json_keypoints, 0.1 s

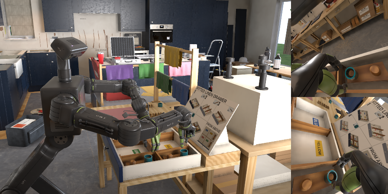R 617 -118 116, 1 0 -100, 48 88 1, 45, tips 15 17 125, 24 78 126, 7 77 126, -10 40 66, -22 39 60. L 435 -141 113, 1 0 -100, -54 84 -1, 45, tips 15 -16 124, 23 -76 125, 6 -77 125, -10 -40 66, -21 -39 59. Base. Camera 265 -1293 717, 12 95 -28, 99 -13 0
{"right": {"points": [615.2, -118.8, 236.4, 601.1, -146.9, 116.1, 632.8, -89.6, 116.8], "thumb": [14.7, 16.7, 124.6], "index": [23.7, 77.5, 125.9], "middle": [6.5, 76.8, 125.6], "ring": [-9.8, 40.1, 65.8], "little": [-21.5, 38.9, 59.6]}, "left": {"points": [434.1, -140.8, 233.1, 417.6, -113.9, 112.8, 452.9, -168.8, 113.4], "thumb": [14.7, -16.2, 124.4], "index": [23.3, -76.3, 125.2], "middle": [6.5, -76.7, 125.3], "ring": [-9.8, -39.8, 66.2], "little": [-21.2, -38.8, 59.5]}, "base": [0.0, 0.0, 0.000]}

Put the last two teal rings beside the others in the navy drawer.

{"right": {"points": [604.5, -114.6, 239.0, 589.1, -139.7, 118.1, 627.8, -87.0, 120.0], "thumb": [14.6, 16.1, 124.6], "index": [23.7, 78.0, 125.9], "middle": [6.6, 76.8, 125.7], "ring": [-9.8, 40.0, 65.7], "little": [-21.3, 38.9, 59.6]}, "left": {"points": [447.4, -101.2, 236.7, 430.2, -77.7, 115.8, 470.6, -128.4, 117.6], "thumb": [14.8, -16.1, 124.4], "index": [23.8, -76.1, 125.2], "ring": [-9.8, -39.8, 66.4], "little": [-21.0, -38.8, 59.0]}}
